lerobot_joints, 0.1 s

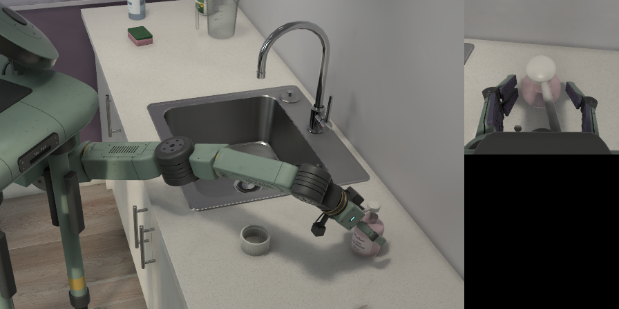R joints 76 106 91 26 121 82 119, 368 -801 979, 55 -45 -71, -63 -77 0, 88. Torso joints 541. Camera -842 -1008 2005, 74 35 -58, 45 -89 4
{"j1.pos": 75.6, "j2.pos": 106.4, "j3.pos": 91.4, "j4.pos": 26.4, "j5.pos": 121.1, "j6.pos": 82.2, "j7.pos": 118.6, "grip.pos": 73, "t1.pos": 541.1}

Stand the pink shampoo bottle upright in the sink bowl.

{"j1.pos": 76.0, "j2.pos": 106.4, "j3.pos": 91.4, "j4.pos": 25.7, "j5.pos": 121.1, "j6.pos": 82.0, "j7.pos": 119.0, "grip.pos": 53, "t1.pos": 541.1}
